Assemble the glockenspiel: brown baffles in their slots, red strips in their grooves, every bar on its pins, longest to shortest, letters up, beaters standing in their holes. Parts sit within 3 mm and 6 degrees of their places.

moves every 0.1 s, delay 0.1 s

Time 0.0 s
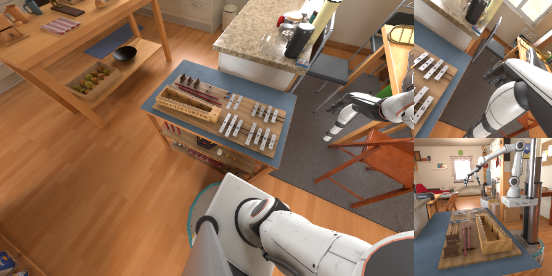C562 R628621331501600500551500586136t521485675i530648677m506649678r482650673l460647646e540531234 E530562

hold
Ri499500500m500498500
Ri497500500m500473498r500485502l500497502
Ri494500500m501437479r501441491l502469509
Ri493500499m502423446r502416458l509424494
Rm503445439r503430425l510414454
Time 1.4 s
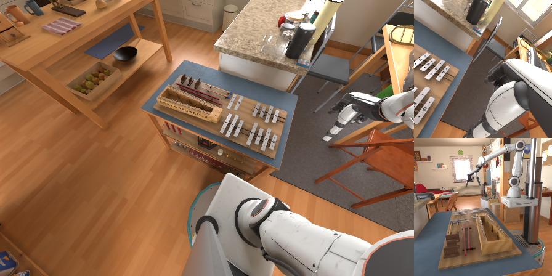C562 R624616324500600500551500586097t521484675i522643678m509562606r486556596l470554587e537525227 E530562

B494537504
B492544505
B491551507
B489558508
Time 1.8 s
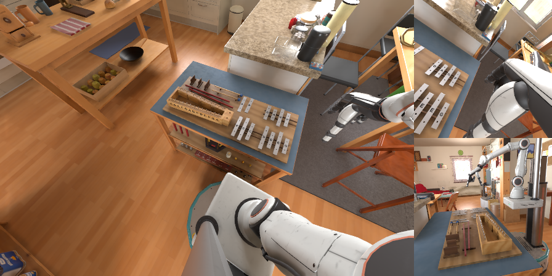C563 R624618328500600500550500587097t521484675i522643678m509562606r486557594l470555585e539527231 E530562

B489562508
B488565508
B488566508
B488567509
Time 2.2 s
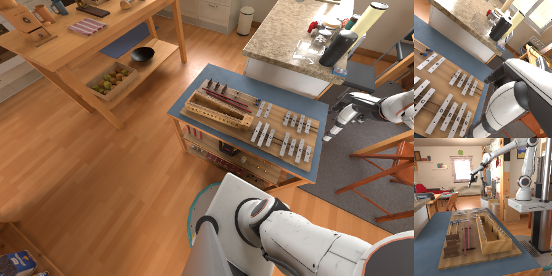C563 R621619329501600500550500587097t521484675i522643678m509562606r486557594l470555585e538528230 E530562

B488565509
B488564508
B490559507
B491554507
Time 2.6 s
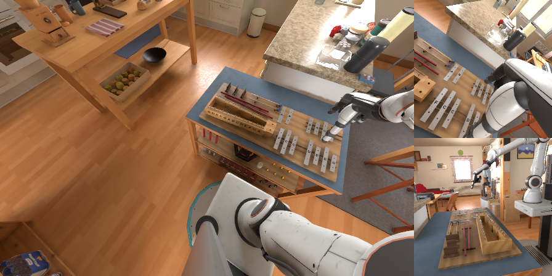C562 R622618331501600500549500587097t521484675i522643678m509562606r486557594l470555585e540527231 E530562

B491549506
B492542505
B494533505
B496524504
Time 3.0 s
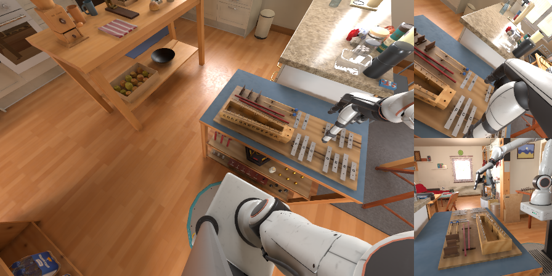C563 R624616328501600499550500587097t521484675i522643678m509562606r486557594l470555585e539525230 E530562

B497516502
hold
hold
hold
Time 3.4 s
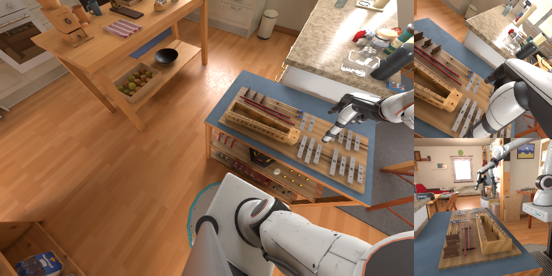C562 R625616329501600499551500586097t521484675i522643678m509562606r486557594l470555585e538526232 E530562

hold
hold
R500501500
R500506499e500506500
R500512499e500513500
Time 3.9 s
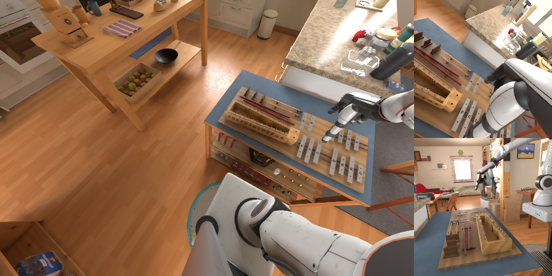C562 R627618329501600500551500586097t521484675i522643678m509562606r486557594l470555585e539527233 E530562

R500518500e500519500
R500522500e500521500
R500526500e501521501
R500523499e500520500
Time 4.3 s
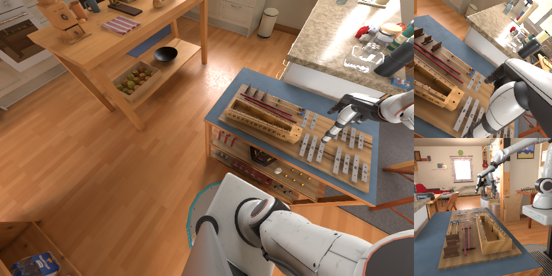C562 R629618332501600499550500587097t521484675i522643678m509562606r486557594l470555585e542526234 E530562

R500519499e499520500
R500518499e499520499
R500520500e500520500
R500520500e500520500
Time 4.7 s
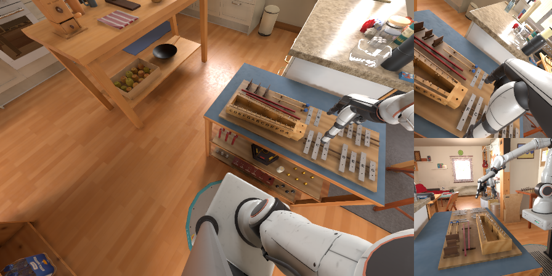C563 R626621325501600500550500586097t521484675i522643678m509562606r486557594l470555585e539529229 E530562

R500520500e500520500
R500518500e500520499
R500519499e499520499
R500520499e500520500
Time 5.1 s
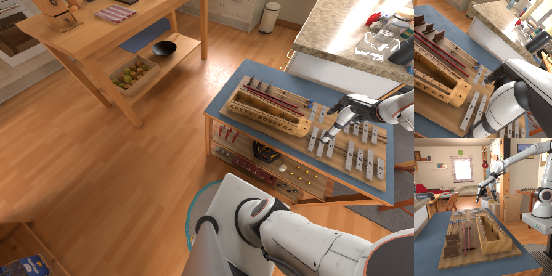C562 R627617331501600500550500586097t521484675i522643678m509562606r486557594l470555585e540524235 E530562

R500520500e500520500
R500519500e500520500
R500515500e499520499
R500509499e498517498
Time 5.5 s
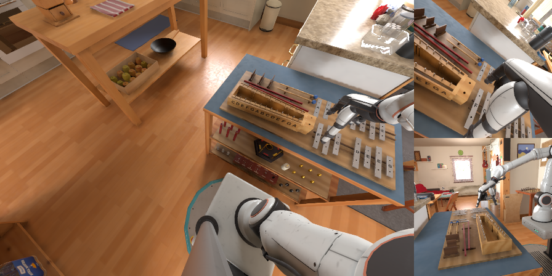C563 R625620329501600500550500587097t521484675i522643678m509562606r486557594l470555585e539528232 E530562

hold
R500500500
hold
hold
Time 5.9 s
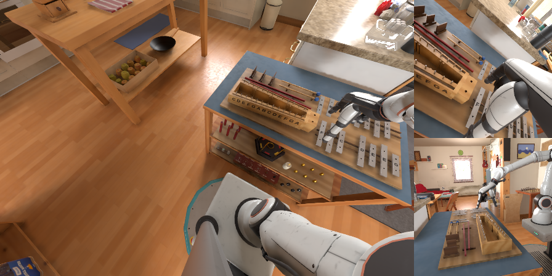C563 R627618328501600500550500587097t521484675i522643678m509562606r486557594l470555585e540527231 E530562

hold
E497498
E478490
E448476
E418461
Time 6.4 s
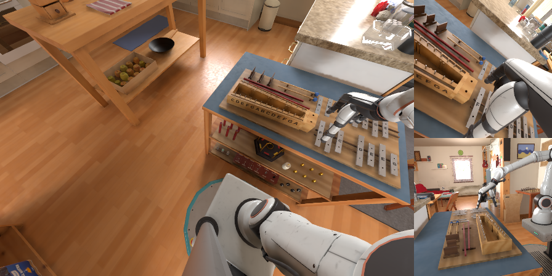C563 R626618329501600500549500587097t521484675i522643678m509562606r486557594l470555585e540527231 E529562

E402453
E407455
E432467
hold
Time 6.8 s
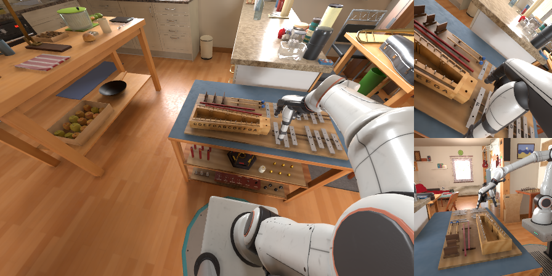C553 R586622365501600500516500599097t521484675i522643678m509562606r486557594l470555585e540531243 E508552

hold
hold
hold
hold
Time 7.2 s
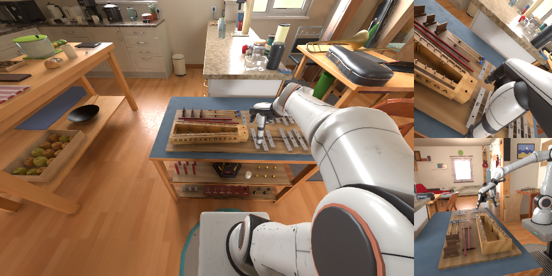C549 R561623376501600500500500600097t521484675i522643678m509562606r486557594l470555585e533532248 E500548

hold
Ri500501500
R497499502500498500500t500506501i500496500
R493499505500496499500t500511501i500490500
R490499509501494499500t500514501i500488500
R487500511501493499500t500513500i500489499
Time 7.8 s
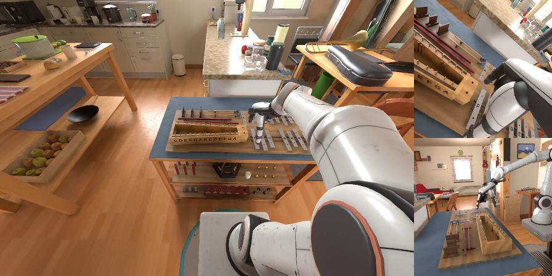C549 R559623377502600500497500600088t522491676i522638678m509562606r486557594l470555585e534532249 E500548

R484500514501491499500t500513500i500488500
R482499516501489499500t500513500i500488500
R481499516501488499500t500513500i500487500
R481499516502488499500t500512500i500488500
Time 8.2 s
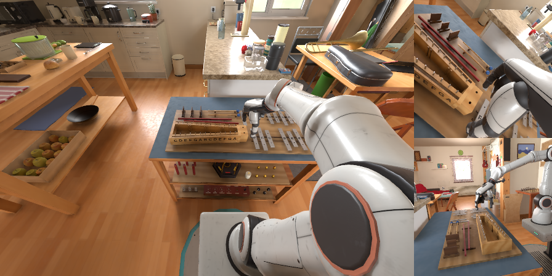C549 R552623383504600501483499599063t522508677i522622678m509562606r486557594l470555585e536532254 E500548

R481499517502489499500t500510500i500488500
R481498517502489499500t500510500i500488500
R481498516502489499500t500510500i500488500
R481499516502489500500t500510500i499489500
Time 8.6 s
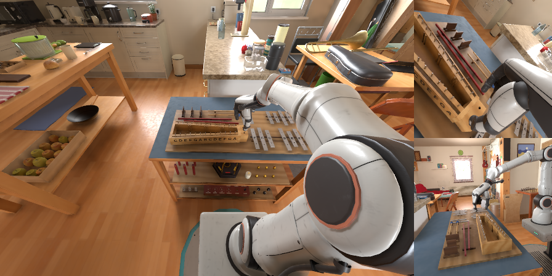C549 R544623391506600504466499594041t522521677i522606678m509562606r486557594l470555585e538531261 E500548

R481499517503488500500t500510500i499489500
R481499517503488500500t500510500i500488500
R481498516502489500500t500511500i500494500
R481498516502489500500t500511500i501495500
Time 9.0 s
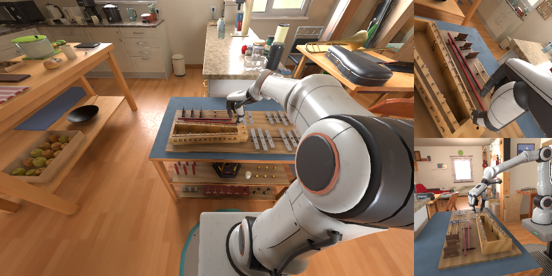C549 R535622399507599508450497586022t522534677i522592678m509562606r486557594l470555585e539532269 E500548

R482498517503489500500t500501499i500496499r500501499
R482499516503488500500t501510497i502484496m500500497r500501497l501500497
R481499516502488500500t500503500i500499500m500499500r500501500l501500500
R481499516502489500500t499501501m500500501r500500501
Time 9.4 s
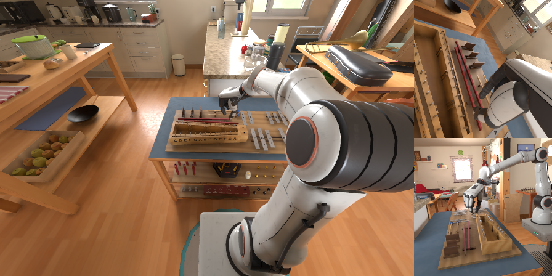C548 R529616407507599512435496576009t522543676i523583677m509562605r486557593l470555584e542528278 E500548

R482498516503489500500t499499502
R482498516503489500500t500506498i500495498m500500499r500500499l500500499
R482498516502489500500t500502500i499501500m500500499r499500500l500500499
R482499516502489500500l500500501
